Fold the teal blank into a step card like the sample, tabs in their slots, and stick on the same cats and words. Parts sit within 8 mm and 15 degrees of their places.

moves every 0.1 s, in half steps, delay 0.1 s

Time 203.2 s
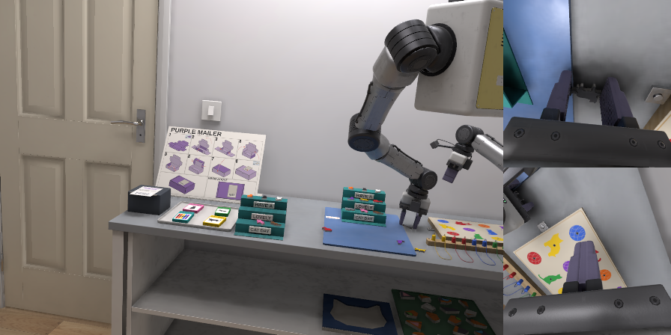C511 R690585663476596513550501586000e734566587 L651625643485599504594515471038e594540609

L504468499
L497450495500496500500
L481444489500488500500
L443454478498462498500
L406470466498436498500
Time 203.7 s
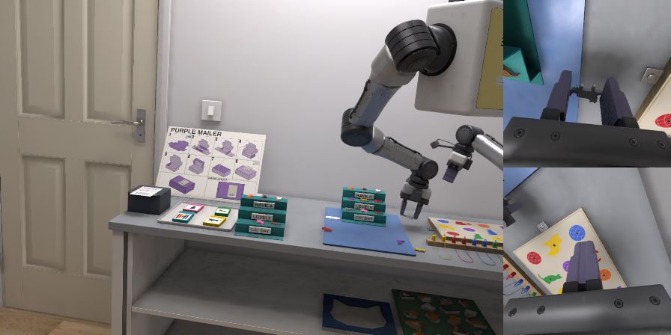C511 R690585663476596513550501586000e734566587 L647613640486599503597514483038e583536611

L383482459498422498500
L381488455498420498500
L384492447498420498500
L389496440498422498500
L394498436500422498500
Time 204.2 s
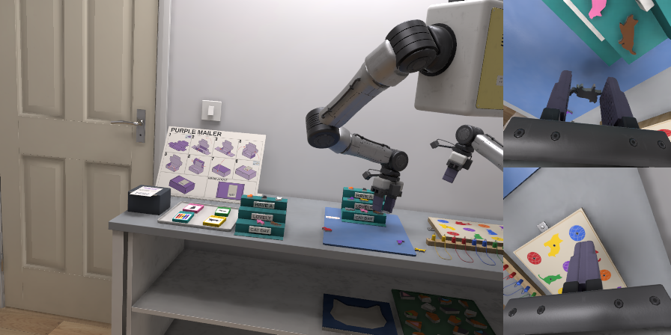C511 R690585663476596513550501586000e734566587 L617610628490599493585512551038e553538594

L396500433501422496500
L397502431501422496500
L397502431502422498500
L399502431502422500500
L399500431502422498500
